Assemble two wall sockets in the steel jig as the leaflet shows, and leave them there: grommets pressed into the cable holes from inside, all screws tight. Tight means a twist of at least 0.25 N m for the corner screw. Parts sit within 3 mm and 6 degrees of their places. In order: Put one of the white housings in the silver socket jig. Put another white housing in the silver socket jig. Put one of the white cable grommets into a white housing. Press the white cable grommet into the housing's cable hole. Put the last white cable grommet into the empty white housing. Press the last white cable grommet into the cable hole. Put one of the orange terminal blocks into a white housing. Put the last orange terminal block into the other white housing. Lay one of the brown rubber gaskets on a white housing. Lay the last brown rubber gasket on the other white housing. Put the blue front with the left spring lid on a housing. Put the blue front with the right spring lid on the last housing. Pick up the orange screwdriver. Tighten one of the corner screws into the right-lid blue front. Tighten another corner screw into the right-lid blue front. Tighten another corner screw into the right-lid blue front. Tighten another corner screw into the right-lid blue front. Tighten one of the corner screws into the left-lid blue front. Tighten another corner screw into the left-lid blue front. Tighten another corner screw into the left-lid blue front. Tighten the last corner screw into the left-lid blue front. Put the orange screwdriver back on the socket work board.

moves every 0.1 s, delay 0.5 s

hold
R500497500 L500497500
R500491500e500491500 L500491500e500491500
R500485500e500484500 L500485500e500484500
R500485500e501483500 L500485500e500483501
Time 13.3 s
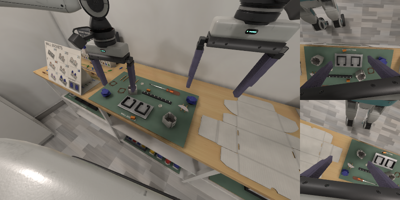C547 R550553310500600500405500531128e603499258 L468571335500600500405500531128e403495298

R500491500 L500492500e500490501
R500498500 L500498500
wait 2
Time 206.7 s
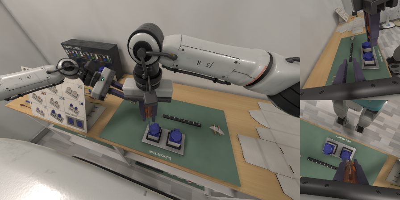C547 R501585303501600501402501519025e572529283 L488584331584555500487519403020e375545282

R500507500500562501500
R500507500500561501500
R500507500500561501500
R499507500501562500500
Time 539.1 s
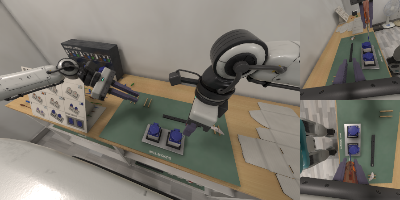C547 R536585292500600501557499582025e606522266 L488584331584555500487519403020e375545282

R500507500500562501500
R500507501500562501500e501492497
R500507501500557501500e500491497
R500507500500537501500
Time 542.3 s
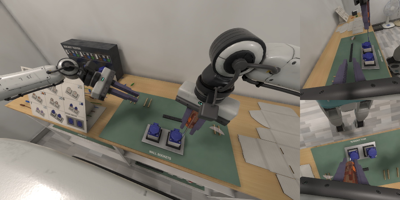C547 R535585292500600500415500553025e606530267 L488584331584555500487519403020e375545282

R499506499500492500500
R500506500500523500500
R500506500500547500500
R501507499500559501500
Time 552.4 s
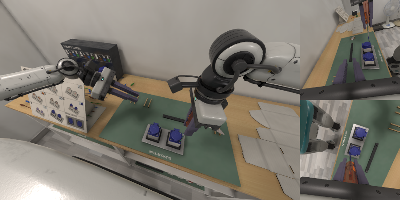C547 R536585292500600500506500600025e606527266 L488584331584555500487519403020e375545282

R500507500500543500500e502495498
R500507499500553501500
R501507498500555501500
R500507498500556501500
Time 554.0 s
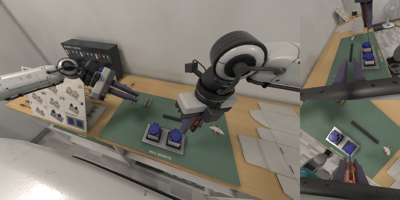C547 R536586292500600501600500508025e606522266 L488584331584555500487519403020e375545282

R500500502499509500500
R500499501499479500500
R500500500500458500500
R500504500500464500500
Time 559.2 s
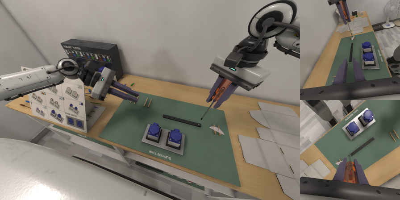C547 R566578317500600499447500585025e613526260 L488584331583555500487519403020e375544282

hold
R500500500
hold
hold
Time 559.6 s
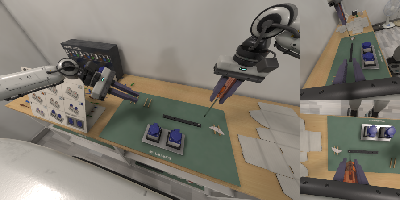C547 R572580322500600499407500537025e613528260 L488584331584555500487519403020e375545282

hold
R500513500
R500527500500499500500
R500532500
R500528500
R500519500
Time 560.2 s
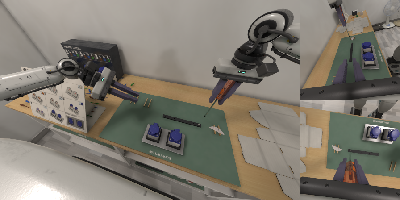C547 R573582322500600500405500532025e613529260 L488584331584555500487519403020e375545282

R500510500
R500505500
R500504500
hold
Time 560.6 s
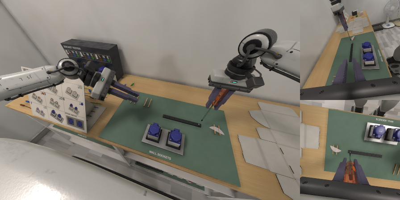C547 R573593322500600500405500531025e614533260 L488584331584555500487519403020e375545282

hold
hold
R499500500
R499502500
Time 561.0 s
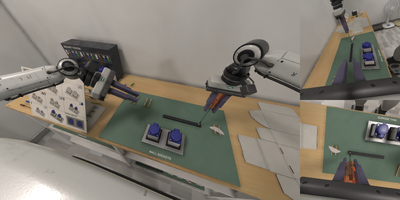C547 R573597322500600500405500531025e614536260 L488584331584555500487519403020e375545282

R499503500
R500503500
R500503500
R500503500
hold
R500501500
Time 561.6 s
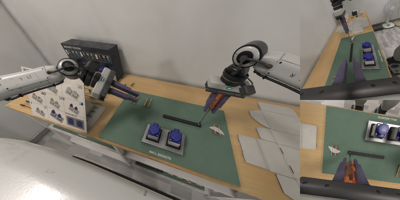C547 R573598322500600500405500531025e614536260 L488584331584555500487519403020e375545282

R500499500
R500497500
R500495500
R500494500
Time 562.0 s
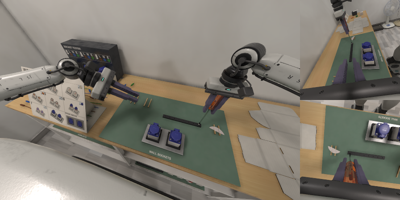C547 R573599322500600500405500531025e614537260 L488584331584555500487519403020e375545282

R500494500
R500492500
R500482500
R500471500
R500467500
R500470500
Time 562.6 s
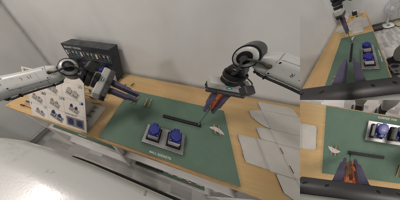C547 R573598322500600500405500531025e614536260 L488584331584555500487519403020e375545282

R500482500
hold
hold
hold
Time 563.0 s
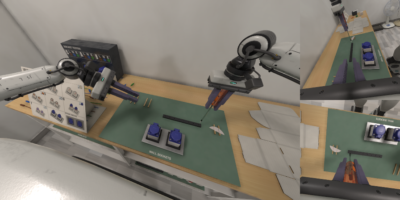C547 R573590322500600500405500531025e614533260 L488584331584555500487519403020e375545282

hold
hold
hold
hold
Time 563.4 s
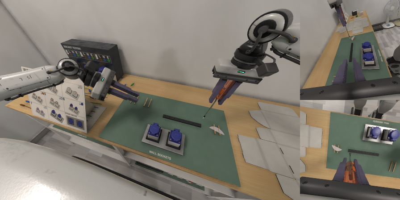C547 R573582322500600500405500531025e613529260 L488584331584555500487519403020e375545282

R489490495500493500500
R474482489500485500500
R458483483500477500500e488489510
R447489479499470500500e484485512
R443492477499467500500e480481513
R443493476499467501500e477486515
R446493478499469501500
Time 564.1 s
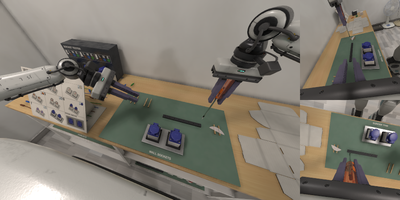C547 R569579321500600500403500524025e612528261 L488584331583555500487519403020e375545282

R453496481500472501500
R470506488500482501500
R487514495500493501500
R497512499
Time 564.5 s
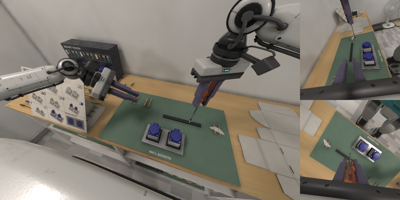C547 R546574312501600500402501479025e606522266 L488584331583555500487519403020e375544282

R500504500500500500500
hold
hold
hold
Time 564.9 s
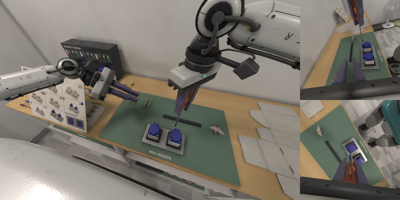C547 R530575305500600500415500447025e596520272 L488584331584555500487519403020e375545282

hold
R500505500
R500510500
R500511500
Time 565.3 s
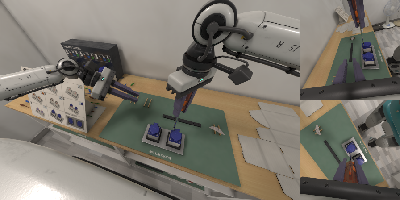C547 R529577305500600500415500447025e596522273 L488584331584555500487519403020e375545282

R500509500
R500507500
R500505500
R500504500
R500504500
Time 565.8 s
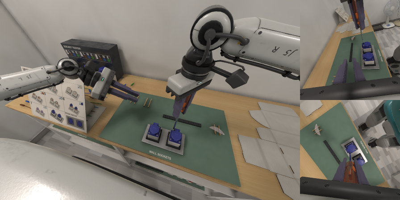C547 R529580305500600500415500447025e596523273 L488584331584555500487519403020e375545282

R500504500
R500503499
hold
R500503500
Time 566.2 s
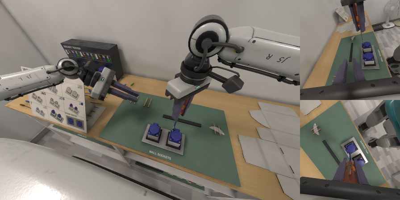C547 R529583305500600500415500447025e596525273 L488584331584555500487519403020e375545282

hold
hold
R500505500
R501507500500504500500
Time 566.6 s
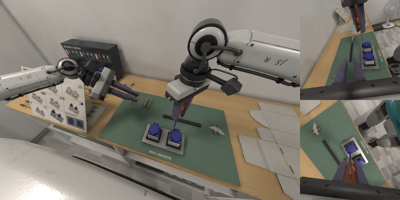C547 R529584305500600500415500447025e597525273 L488584331584555500487519403020e375545282

R501507500499525500500
R501508500499548500500
R500508501499559499500
R500508501499561499500e499496500
R500508501499561499500e500494499
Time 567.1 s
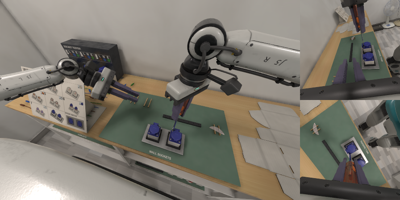C547 R529584305500600500415500447025e596525273 L488584331584555500487519403020e375545282

R501508500499561500500e500496499
R501508500500561500500e502496498
R501508500500561499500e502496498
R500508500500561499500e500495499
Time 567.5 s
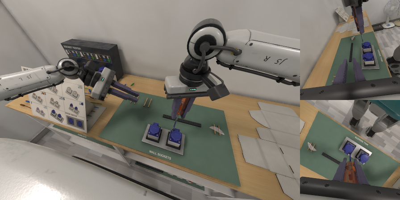C547 R529584305500600500400500502025e596524273 L488584331584555500487519403020e375545282

R500508500500561499500e500496499
R500508500500561500500e501495498
R501508500500561500500e500494498
R500508500500561500500e500493498
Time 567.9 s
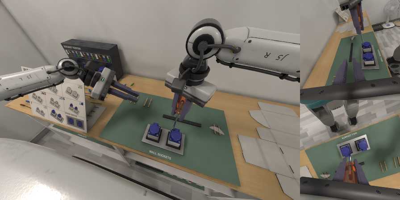C547 R529584306501600499439501580025e596521273 L488584331584555500487519403020e375545282

R500508500500561499500
R500508500500561499500
R501508500500561499500
R501508500500561499500
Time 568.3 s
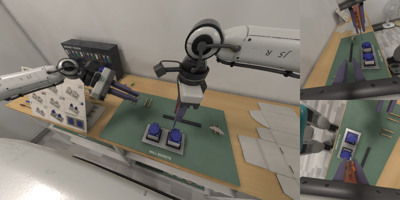C547 R529584306501600499525501597025e595517272 L488584331584555500487519403020e375545282

R501508500500561499500
R500508500500561499500
R500508500500561499500e495488497
R501508500500561499500e495486496
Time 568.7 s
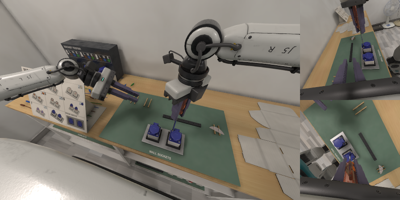C547 R529584305501600499591500541025e595513271 L488584331584555500487519403020e375545282

R501508500500557499500
R501508500500536499500
hold
hold
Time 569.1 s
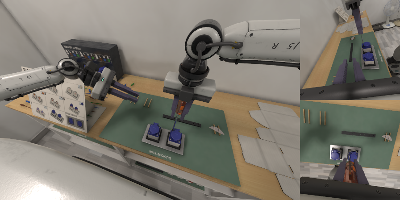C547 R529584306501600499589499454025e594509270 L488584331584555500487519403020e375545282

hold
R501504499500502500500
R501500499501498500500
R501500499500476500500
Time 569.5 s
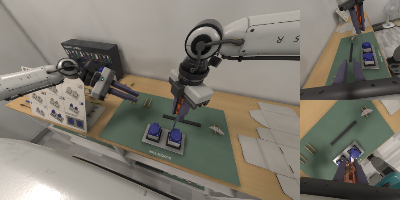C547 R529584306501600499534499406025e592503268 L488584331584555500487519403020e375545282

R501500500500453500500
R501499500500443500500
R501500500500441500500
R500500500500440500500
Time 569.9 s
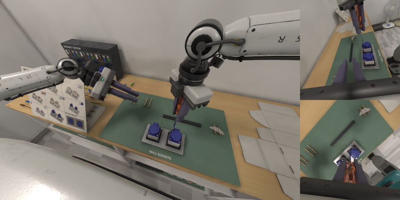C547 R529584305500600500533500405025e592503268 L488584331584555500487519403020e375545282

R500500500500441500500
R500500500500441500500e503509502
R500500500500441501500
R501500500500440500500
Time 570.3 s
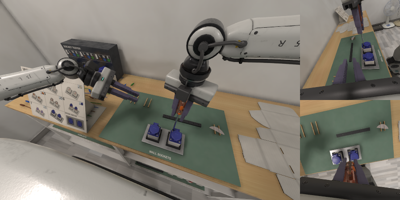C547 R529584305500600500585500448025e594507269 L488584331584555500487519403020e375545282

R500500500500440500500
R500500500500441500500
R500500500500441500500e502507501
R500500500500441500500
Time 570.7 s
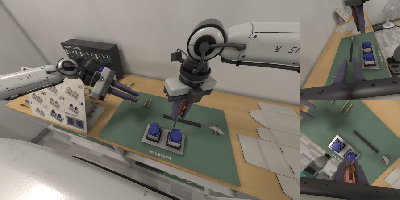C547 R529584305500600500594500534025e595512270 L488584331584555500487519403020e375545282

R500500500500440500500
R500500501500440500500
R500500500500441500500
R500500500500441500500e500505501
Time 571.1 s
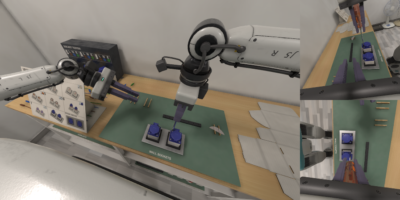C547 R529584305500600500532500595025e596517271 L488584331584555500487519403020e375545282

R500500500500440500500
R500500500500440500500
R499500500500441500500
R499500500500441499500
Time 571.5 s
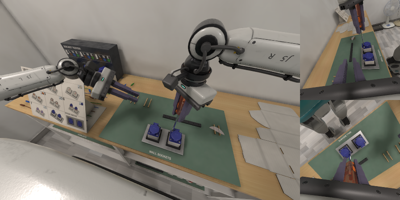C547 R529584305500600500445500584025e597521272 L488584331584555500487519403020e375545282

R500501500500445499500
R500504500500465500500
R501507500500491500500
R501507500500523499500e501497499
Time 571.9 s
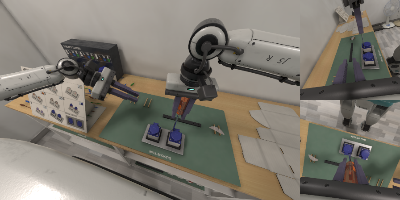C547 R529584305500600500400500509025e597524272 L488584331584555500487519403020e375545282

R501507500500548499500e501496499
R501508501499559499500e501496499
R501508501499561499500
R501508501499562499500
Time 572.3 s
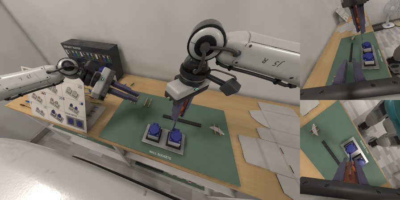C547 R529584305500600500415500448025e596527273 L488584331584555500487519403020e375545282

R501508501499562499500
R501508500499561499500
R501508500500561499500
R501508500500562499500e500492498
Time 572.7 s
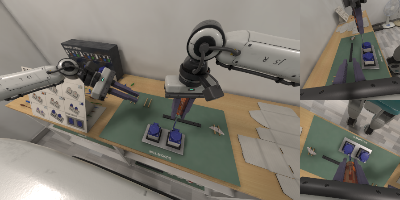C547 R529584306500600500401500513025e596525273 L488584331584555500487519403020e375545282

R501508500500562499500
R501508500500562499500
R501508500500562499500
R501508500500562499500
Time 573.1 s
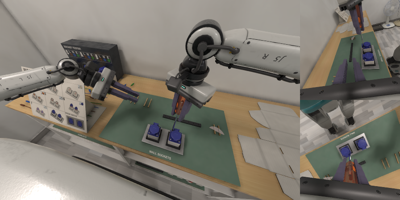C547 R529584306500600499448501585025e596522273 L488584331584555500487519403020e375545282

R500508500501562499500
R500508500501562499500
R501508501500561499500e499491498
R501508501500561499500e498491498
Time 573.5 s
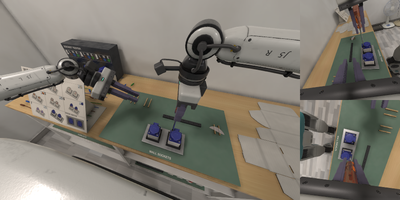C547 R529584306501600499535501594025e596518272 L488584331584555500487519403020e375545282

R501508500501562499500e498490497
R501508500501562499500e498490497
R501508501500562499500e497490498
R501508501500562498500
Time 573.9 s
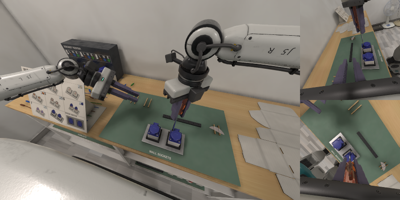C547 R529584305501600499595500531025e595515271 L488584331584555500487519403020e375545282

R501508501500558498500
R501508500500537499500
R502508500500514499500
hold
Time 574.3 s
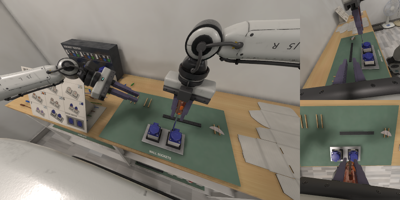C547 R529584305500600499583499445025e594510270 L488584331584555500487519403020e375545282

hold
R502504499501502500500
R502500498501498500500
R501500499501477500500
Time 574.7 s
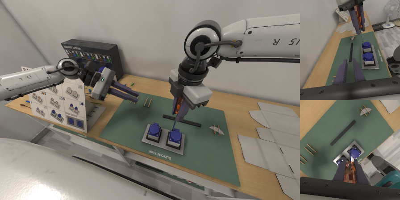C547 R529584306500600499533499406025e592506269 L488584331584555500487519403020e375545282

R501500500501453499500
R501500500500443500500
R501500500500441500500
R501500500500441500500
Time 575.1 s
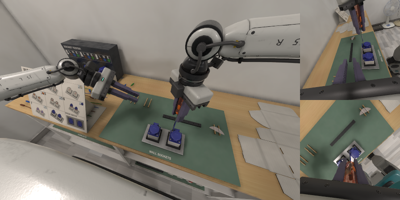C547 R529584305500600500533500406025e593505268 L488584331584555500487519403020e375545282

R500500500500441500500
R500500500500441500500e502509502
R500500500500440500500
R501500500500440500500
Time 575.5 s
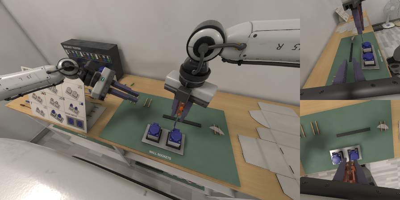C547 R529584305500600500585500448025e595509269 L488584331584555500487519403020e375545282

R501500500500441500500
R500500501500441500500e502507501
R500500501500440500500
R500500501500440500500
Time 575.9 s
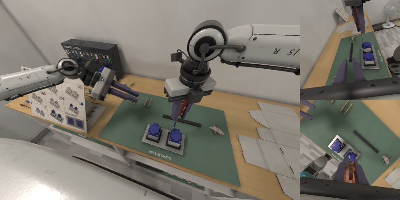C547 R529584305500600500594500534025e596514270 L488584331584555500487519403020e375545282

R500500500500441500500
R500500500500441500500
R500500500500441500500
R500500500500440500500e500505501
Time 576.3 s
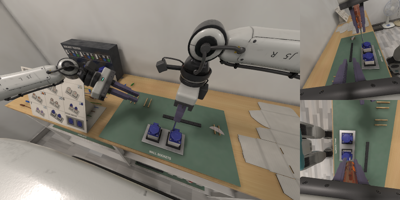C547 R529584305500600500532500595025e597518271 L488584331584555500487519403020e375545282

R499500500500440500500
R499500500500441499500
R499500500500441499500
R500500500500440500500
